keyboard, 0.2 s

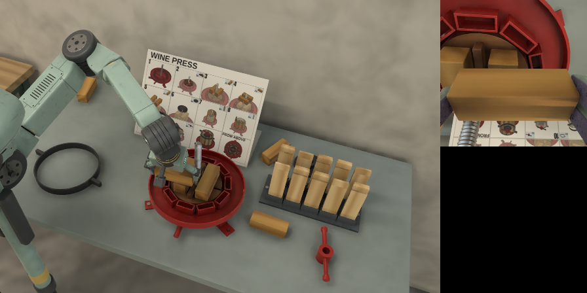R -73 898 762, 8 93 36, -96 -1 26, 109. Base. Camera 1068, 4 72 69, 100 -6 0

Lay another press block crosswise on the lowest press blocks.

> d33 r2 s1 e2 x9
